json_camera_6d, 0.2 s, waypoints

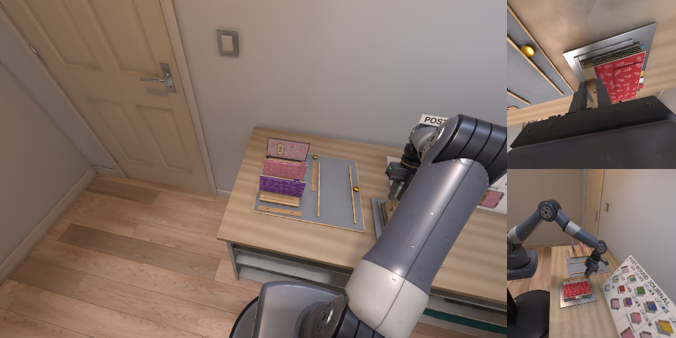R 497 96 749, -7 86 51, 98 16 -14, 19. Base. Camera 731, 0 -64 -77
{"arm": {"position": [0.497, 0.096, 0.749], "rotation": [0.202, -0.486, 0.850, 0.977, 0.160, -0.140], "gripper": 0.019}, "base": [0.000, 0.000, 0.000]}

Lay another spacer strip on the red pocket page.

{"arm": {"position": [0.497, 0.102, 0.756], "rotation": [0.208, -0.488, 0.848, 0.975, 0.169, -0.142], "gripper": 0.000}, "base": [0.000, 0.000, 0.001]}
